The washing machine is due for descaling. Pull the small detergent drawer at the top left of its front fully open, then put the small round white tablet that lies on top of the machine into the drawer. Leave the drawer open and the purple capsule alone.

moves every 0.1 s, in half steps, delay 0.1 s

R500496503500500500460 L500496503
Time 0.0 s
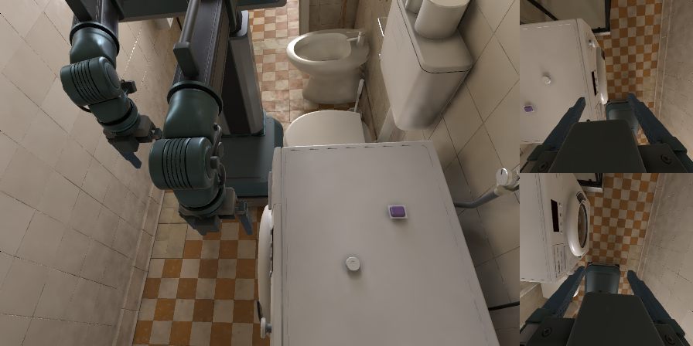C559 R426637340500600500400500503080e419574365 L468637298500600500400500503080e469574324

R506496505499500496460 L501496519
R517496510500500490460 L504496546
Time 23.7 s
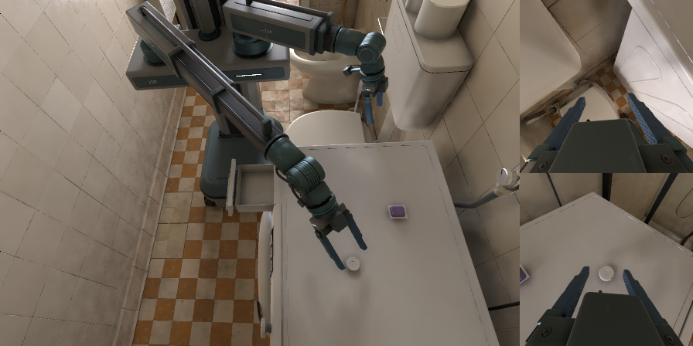C559 R537688297543572445421500439064e494643351 L576703421522597486447500415080e540643443

hold
R500502497504500502500
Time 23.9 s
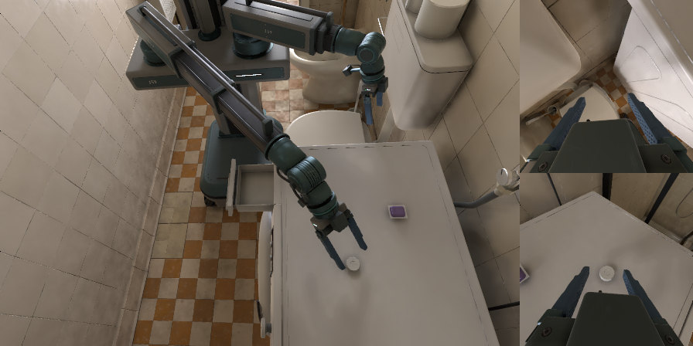C559 R537688298543572445421500438064e494643351 L576703421522597486447500415080e540643443

R503510493508500504500
R503518490511500509500
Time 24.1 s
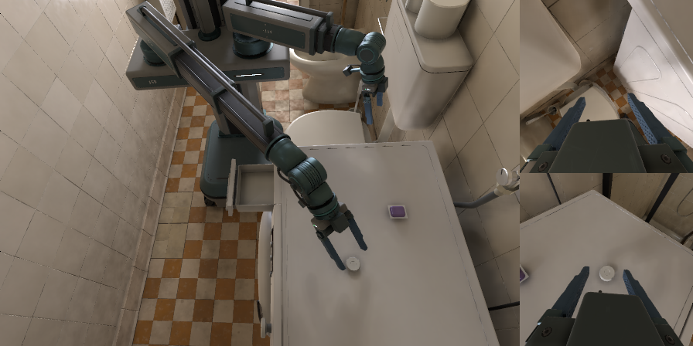C559 R537689297542574447421500439064e494643350 L576703421522597486447500415080e540643443

R503522493513500511500
R502518496513500511500
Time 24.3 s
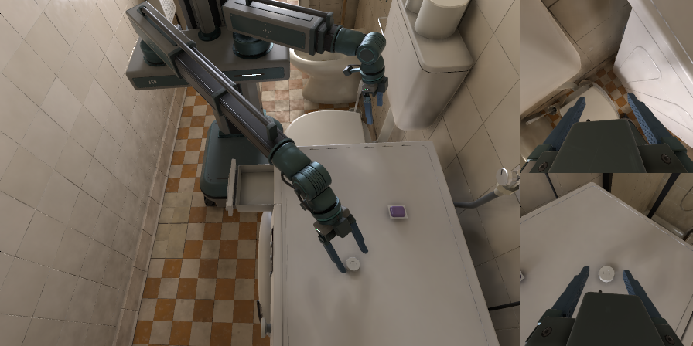C559 R537691296539577450421500439064e496643347 L576703421522597486447500415080e540643443

R500514500510500507500
R498510501509500506500
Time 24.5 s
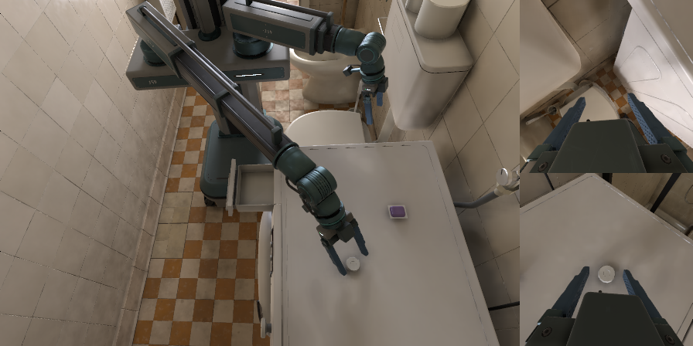C559 R538693295536581453421500439064e499643344 L576703421522597486447500415080e540643443

R498506501506500505500
hold
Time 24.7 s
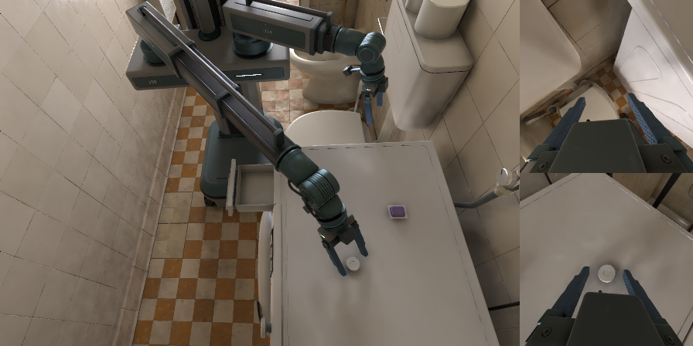C559 R538695295534583456421500439064e500643343 L576703421522597486447500415080e540643443

hold
R498496501502500499460
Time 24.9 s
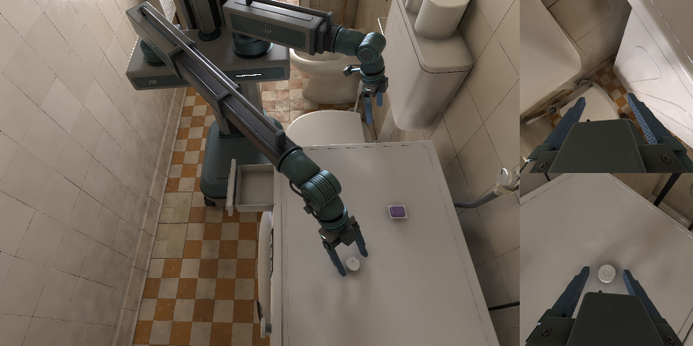C559 R538695295534583456421500439064e501643342 L576703421522597486447500415080e540643443

R498496501502500499460
R498496501500500500460
